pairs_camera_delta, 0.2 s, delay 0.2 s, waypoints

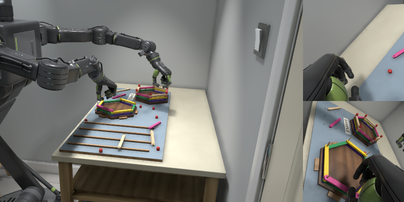R -222 -2 1350, -5 94 33, 61 -24 76, 9, tips 18 30 106, 18 64 108, 7 44 73, -10 41 63, -21 39 58. L 48 -65 1436, -11 97 24, -88 -20 43, 8, tips 17 -30 107, 18 -64 108, 6 -44 74, -10 -40 66, -21 -39 60. Base. Camera 557, 5 -94 -34

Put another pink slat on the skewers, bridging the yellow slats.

R: position x=+54 y=-13 z=-102 rotation rx=-1.5 ry=+15.1 rz=+8.9 grip=+1 thumb thumb_x=+0 thumb_y=+0 thumb_z=+0 index index_x=+0 index_y=+0 index_z=+0 middle middle_x=+0 middle_y=+0 middle_z=+1 ring ring_x=+0 ring_y=-1 ring_z=+2 little little_x=+0 little_y=+1 little_z=+2 | L: position x=-2 y=+7 z=-12 rotation rx=+0.1 ry=+0.0 rz=+0.0 grip=-1 thumb thumb_x=+0 thumb_y=+0 thumb_z=+0 index index_x=+0 index_y=+0 index_z=+0 middle middle_x=+1 middle_y=+0 middle_z=+0 ring ring_x=+0 ring_y=+0 ring_z=+0 little little_x=-1 little_y=+0 little_z=-1 | base forward=+0 left=+0 turn_left=+0.0
